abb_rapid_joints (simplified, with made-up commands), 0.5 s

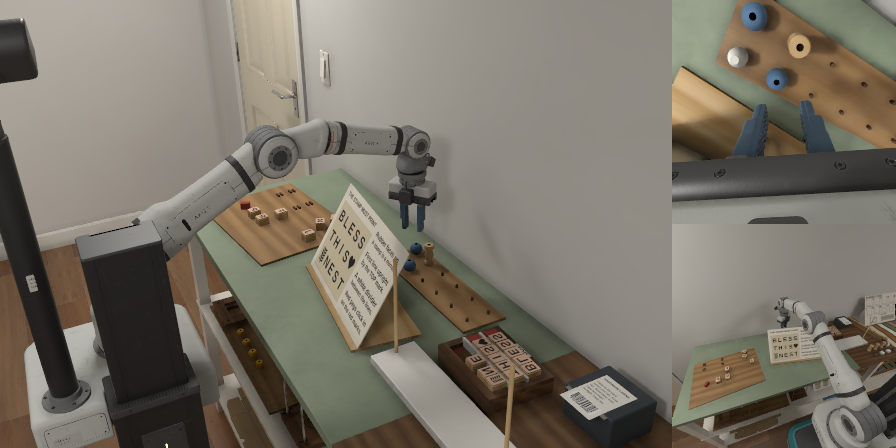R joints 85 58 47 0 74 -30, 120 -726 145, -1 -1 -100, -82 -57 1, 31. Torso joints 546. Base. Camera -1253 73 978, 82 -35 -46, -42 -91 -5
MoveAbsJ [85.1,58.5,47.4,-0.4,73.8,-29.8], v10, fine, tool0;
g_MoveTo 31.0;
Set_torso [545.8];
Set_base [0.0,0.0,0.0];

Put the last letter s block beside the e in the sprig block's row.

MoveAbsJ [75.7,65.0,33.4,-0.4,81.3,-31.5], v300, fine, tool0;
